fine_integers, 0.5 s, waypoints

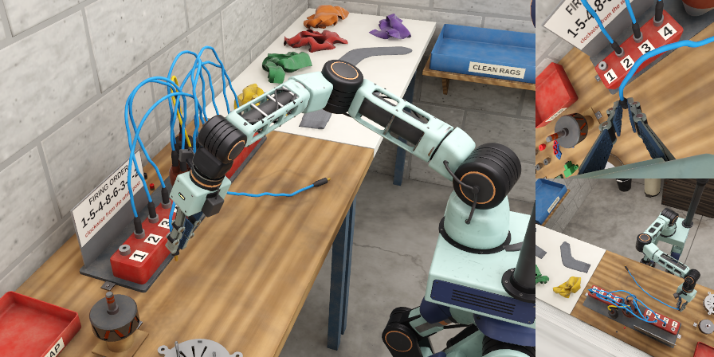R 595 290 125, 40 7 -92, -32 -92 -21, 14. Base. Camera 52 1094 924, 32 -76 -56, -93 -38 -2
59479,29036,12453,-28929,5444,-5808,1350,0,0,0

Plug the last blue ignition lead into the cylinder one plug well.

59664,29032,12380,-28976,5420,-5965,0,-1,3,0
